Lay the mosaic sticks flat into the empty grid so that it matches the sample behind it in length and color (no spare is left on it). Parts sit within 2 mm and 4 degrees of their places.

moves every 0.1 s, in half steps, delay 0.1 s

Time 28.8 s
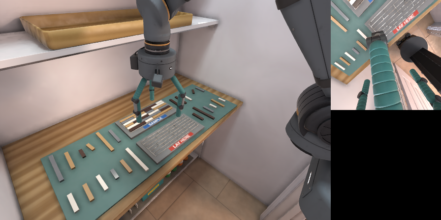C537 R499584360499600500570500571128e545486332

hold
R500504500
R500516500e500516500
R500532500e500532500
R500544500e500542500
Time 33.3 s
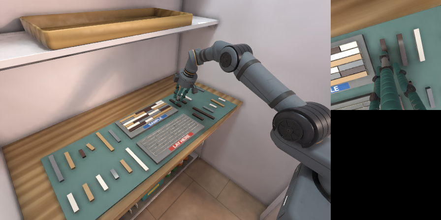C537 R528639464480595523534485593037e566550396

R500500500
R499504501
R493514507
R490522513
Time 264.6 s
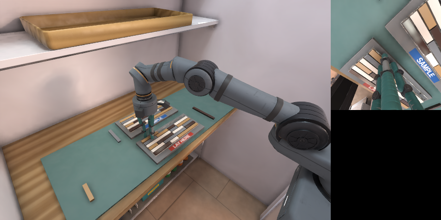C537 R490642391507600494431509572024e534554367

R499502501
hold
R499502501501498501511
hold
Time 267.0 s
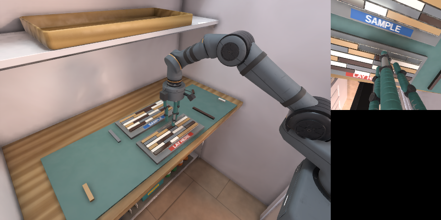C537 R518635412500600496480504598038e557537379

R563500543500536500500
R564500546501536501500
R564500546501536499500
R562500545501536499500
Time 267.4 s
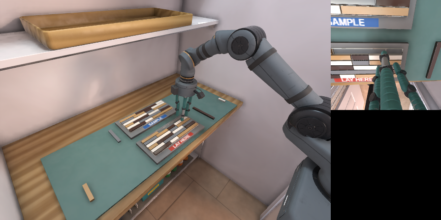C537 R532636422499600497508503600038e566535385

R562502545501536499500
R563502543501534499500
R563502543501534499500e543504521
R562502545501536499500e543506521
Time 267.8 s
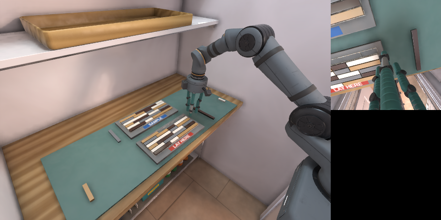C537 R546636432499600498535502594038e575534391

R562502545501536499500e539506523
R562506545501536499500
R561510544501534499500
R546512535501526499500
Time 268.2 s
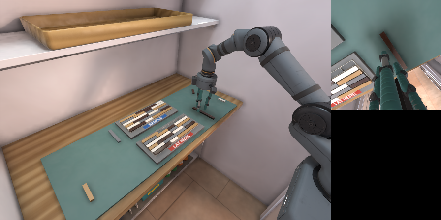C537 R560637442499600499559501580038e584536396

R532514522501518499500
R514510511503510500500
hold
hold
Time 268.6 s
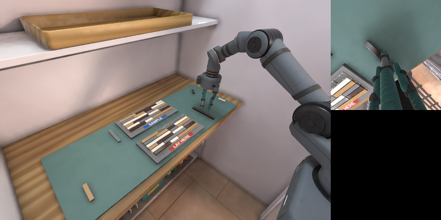C537 R566639446499600500569501573038e588538399

R499500499
R499504499
R501520499499498499500
R503534497
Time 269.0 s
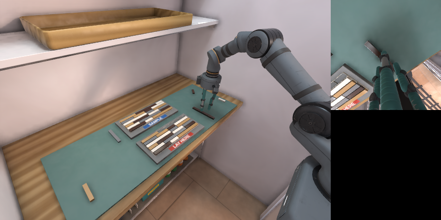C537 R566640446500600500568500573038e588538399

R501532499
R501518499501500499481
R500506497
R497502497
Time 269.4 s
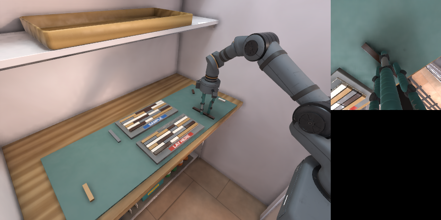C537 R566646446501600500568500573037e587541401

hold
hold
hold
hold
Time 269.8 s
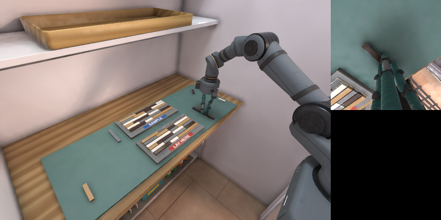C537 R566646445501600500568500573024e587541400

R501500499500500500494
hold
R500500500
hold
R499496501
R499486499
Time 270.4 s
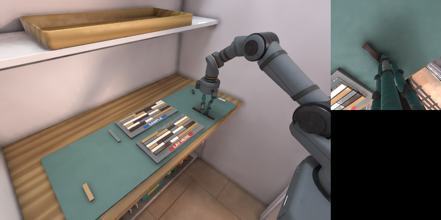C537 R566646445501600500568500573024e587541400

R494470497499496501500
R486452492499488501500
R476452485499480501500
R463466476497470500500
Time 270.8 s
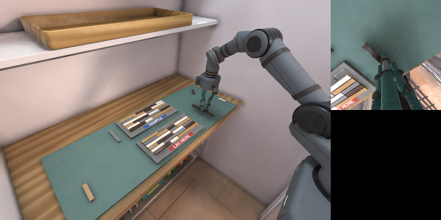C537 R564638444500600500563500578024e587537399

R457482473496464502500
R454492473496464502500
R454496473496466502500
R454498473497464500500
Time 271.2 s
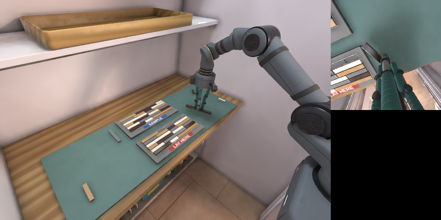C537 R554634438499600497541503591024e582535395

R457498473497464500500
R455500472496464502500
R455500474496466502500
R454500473497466500500
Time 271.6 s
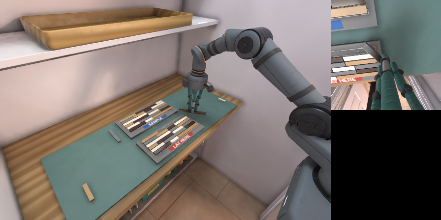C537 R544634432500600494514506599024e576536393

R457500473496464499500
R457500473496464499500
R455500474497464500500
R455500472497464500500
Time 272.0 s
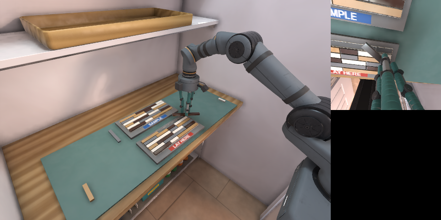C537 R535634426503600492487508599024e568539390

R455500472496466499500
R457502473496466499500
R455504474497464500500
R455504474499464499500
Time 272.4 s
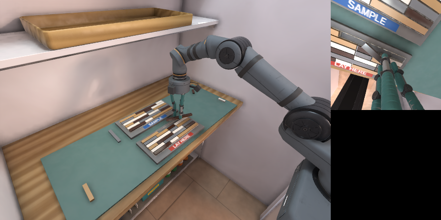C537 R525634420506599490461511591024e560543387

R457504473497464497500
R457508473497464497500
R463514478499470499500
R471518484499478499500
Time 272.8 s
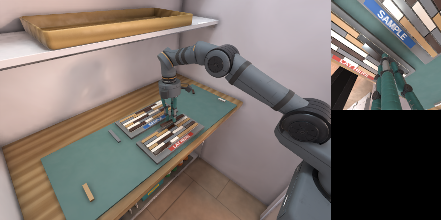C537 R515636414511599491437514577024e550548383

R484514491500488500500
R494508497
hold
hold
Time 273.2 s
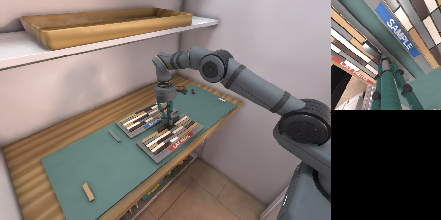C537 R512638413512599492431514571024e546552381

hold
R500506500
R501512501499500499500
R501514499
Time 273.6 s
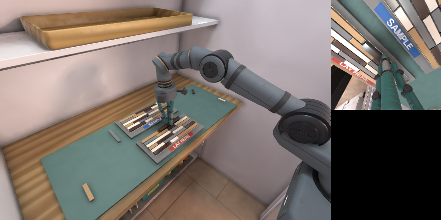C537 R512639413512599491432514572024e546552381

R501512496
R498508493
R494502495
R494502497499500501500
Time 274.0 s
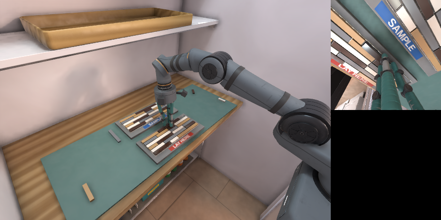C537 R512641412512599491432515571024e546554381

R496504502497500503500
R494504503
R493502504500500503500
R497502503507500507500
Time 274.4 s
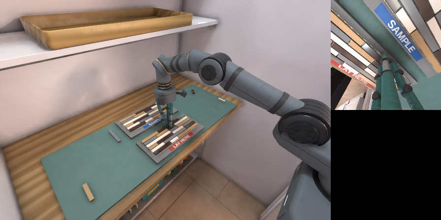C537 R512642412511599490431515571024e546555382

R500500500513500512500e534454493
R500500500
R500500500502500504500
hold
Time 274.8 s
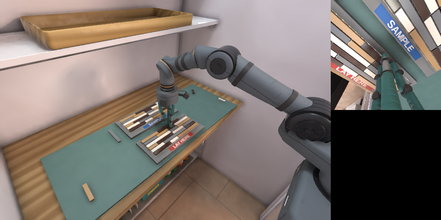C537 R512642412505600496431507572024e550549381

hold
R499502501500500500511
hold
hold
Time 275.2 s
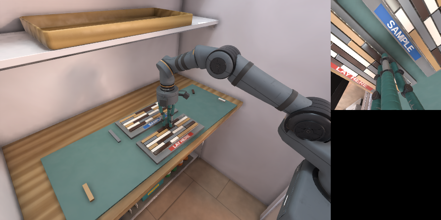C537 R512642412505600496431507572028e551549381

hold
R501500499
R501492499
R500484500
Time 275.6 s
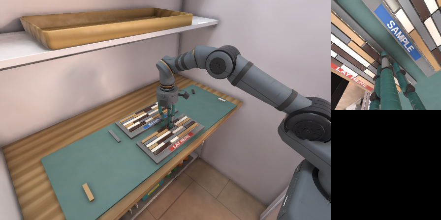C537 R512642412505600496431507572035e551549381

R501486501
hold
hold
hold
R517488514500504503503
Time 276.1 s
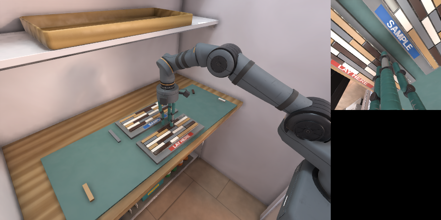C537 R512640412505600496431507572035e551547380

R536478529499512504500
R561478546499520507500
R575488557500524508500
R581494560500526508500
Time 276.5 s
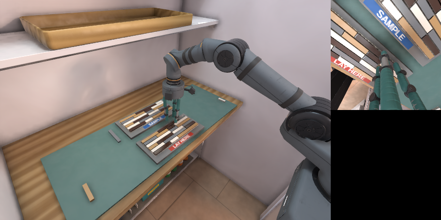C537 R519636418502600495437505578038e558543384

R581496560500526508500
R581498563502526510500
R582498561502526510500
R582498561502526510500
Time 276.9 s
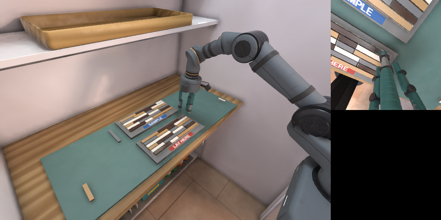C537 R537635432494600497454500589038e575538392

R580500561503526508500
R581502560503526508500
R580500561503526508500
R582500564504526507500
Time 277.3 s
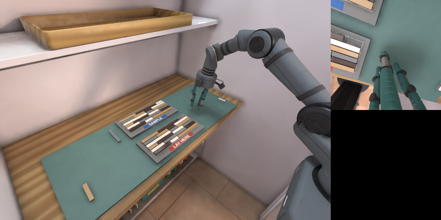C537 R555635445486599500472496596038e590537398

R582500564504526507500
R582502561506526508500
R581502563506526508500
R582502561507526507500
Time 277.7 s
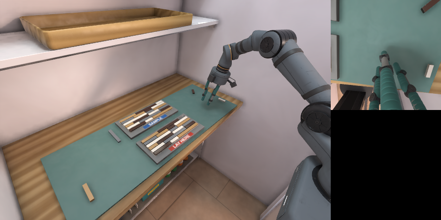C537 R574635459481598507493492599038e603539403

R581504563507526507500
R582506564507528507500
R580508561507526507500
R562512548507520504500
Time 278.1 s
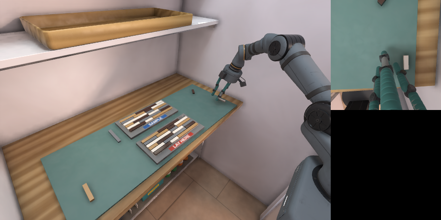C537 R592636473478596515514488598038e615544408

R542516531506514503500
R517512516
hold
hold
